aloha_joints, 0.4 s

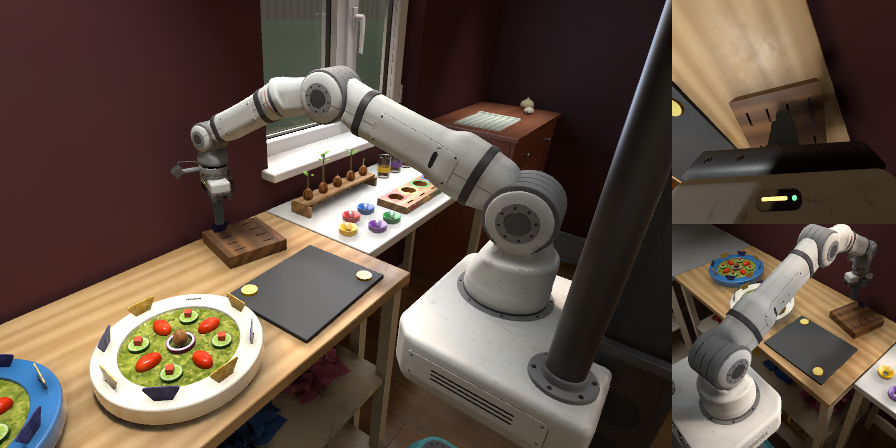R joints -8 64 53 0 63 -62, 772 97 893, -1 1 -100, 93 -35 -2, 0. Torso joints 545. Base. Camera -101 689 1406, 56 -69 -45, -77 -64 3
[-0.134, 1.121, 0.932, 0.008, 1.103, -1.078, 0.00, 0.545, 0.000, 0.000, 0.000]

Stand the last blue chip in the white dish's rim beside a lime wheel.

[-0.098, 1.270, 0.646, 0.004, 1.233, -1.275, 0.00, 0.545, 0.000, 0.000, 0.000]
